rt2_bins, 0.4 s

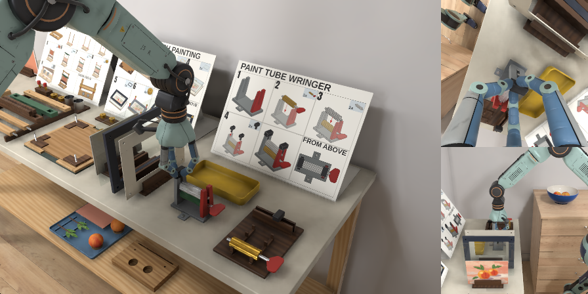R 524 84 107, -1 -1 -100, 97 24 -1, 11, tips 0 -11 144, 13 5 145, -14 6 145. Base. Camera 63 -639 697, 55 66 -52, 77 -64 0

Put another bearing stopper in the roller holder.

0 138 110 150 128 128 128 199 128 125 132 129 130 131 127 129 131 128 128 128
